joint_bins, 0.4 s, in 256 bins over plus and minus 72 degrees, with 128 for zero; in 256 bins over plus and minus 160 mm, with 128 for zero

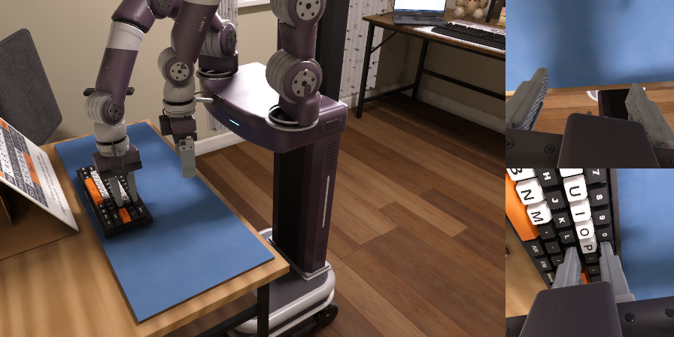R joints -31 45 17 81 8 35 116, 457 72 812, 1 10 -100, -100 3 0, 25. L joints -12 -1 30 122 0 27 -3, 323 136 902, 1 0 -100, -26 -97 0, 90. Torso joints 647. Base. Camera 623 906 1399, -45 -71 -54, -84 54 -1

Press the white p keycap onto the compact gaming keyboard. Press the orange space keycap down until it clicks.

128 126 128 129 128 128 128 67 128 128 128 128 128 128 128 244 128 128 128 128
